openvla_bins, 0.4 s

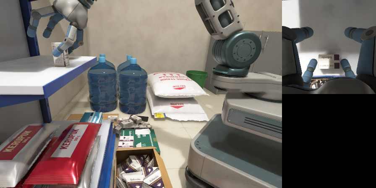R -295 -172 505, -67 71 19, 47 21 85, 99, tips 0 -59 158, 59 0 158, 0 59 158, -59 0 158. Camera 644, 4 -94 -33

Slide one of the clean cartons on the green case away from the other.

166 123 130 128 128 128 231 128 117 128 140 128 128 128 139 128 117 128 128
